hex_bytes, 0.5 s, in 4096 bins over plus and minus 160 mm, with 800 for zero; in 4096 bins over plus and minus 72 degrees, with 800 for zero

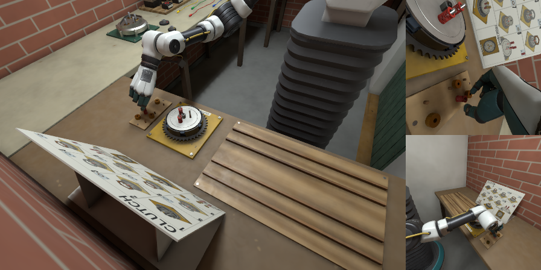R -252 511 594, -42 91 1, -3 0 -100, 12, tips 15 27 124, 15 66 125, 6 43 74, -10 40 66, -21 39 59. Base. Camera 558, -4 76 65, 100 6 0

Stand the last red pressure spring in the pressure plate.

84F7FC8AC800800800DF9800800800800800800800800800800800800800800800800800800
